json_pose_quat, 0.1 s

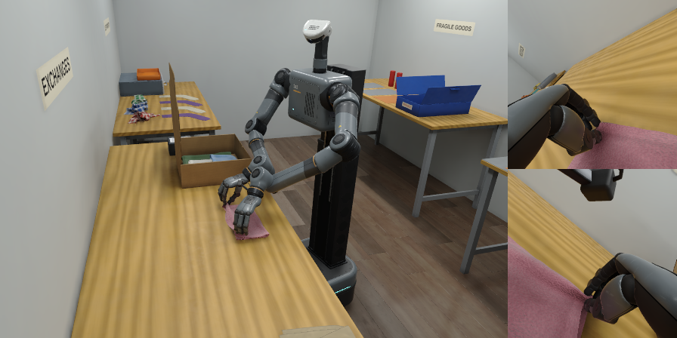R 569 82 32, 32 -5 -95, 93 -19 32, 2, tips 15 38 122, 24 58 125, 6 56 123, -14 58 121. L 620 307 33, 20 14 -97, -78 -57 -25, 6, tips 17 -37 123, 24 -58 125, 6 -60 124, -14 -61 122. Base. Camera 1207 1431 860, -45 -79 -41, -87 49 1
{"right": {"position": [0.569, 0.082, 0.032], "rotation": [0.122, 0.763, 0.625, 0.110], "gripper": 0.002, "thumb": [0.015, 0.038, 0.122], "index": [0.024, 0.058, 0.125], "middle": [0.006, 0.056, 0.123], "ring": [-0.014, 0.058, 0.121]}, "left": {"position": [0.620, 0.307, 0.033], "rotation": [0.109, -0.885, 0.449, -0.058], "gripper": 0.006, "thumb": [0.017, -0.037, 0.123], "index": [0.024, -0.058, 0.125], "middle": [0.006, -0.060, 0.124], "ring": [-0.014, -0.061, 0.122]}, "base": [0.000, 0.000, 0.000]}

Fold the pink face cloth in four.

{"right": {"position": [0.573, 0.082, 0.032], "rotation": [0.115, 0.765, 0.626, 0.104], "gripper": 0.037, "thumb": [0.017, 0.018, 0.123], "index": [0.026, 0.075, 0.124], "middle": [0.006, 0.073, 0.124], "ring": [-0.014, 0.067, 0.121]}, "left": {"position": [0.623, 0.309, 0.034], "rotation": [0.106, -0.886, 0.449, -0.053], "gripper": 0.033, "thumb": [0.016, -0.022, 0.123], "index": [0.026, -0.072, 0.124], "middle": [0.006, -0.070, 0.124], "ring": [-0.014, -0.069, 0.121]}}
